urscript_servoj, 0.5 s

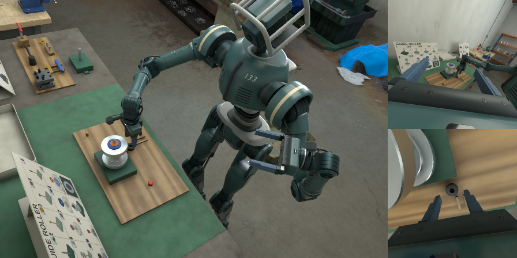R joints 53 31 -58 91 -121 100 53, 485 -166 68, 0 -1 -100, -8 -100 1, 54. L joints 5 39 54 132 -65 83 -15, 327 307 423, 62 -78 -7, -78 -62 6, 110. Torso joints 480. Base. Camera 918 606 1095, -50 -48 -72, -79 59 15
servoj([0.9257, 0.5482, -1.0165, 1.5939, -2.1157, 1.7434, 0.9266]) # right
rq_move(129) # right
servoj([0.0900, 0.6751, 0.9374, 2.2971, -1.1314, 1.4563, -0.2605]) # left
rq_move(0) # left
set_torso([0.480])
set_base([0.000, 0.000, 0.0000])

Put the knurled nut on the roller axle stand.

servoj([0.8758, 0.5388, -1.0501, 1.5421, -2.1630, 1.6511, 0.8942]) # right
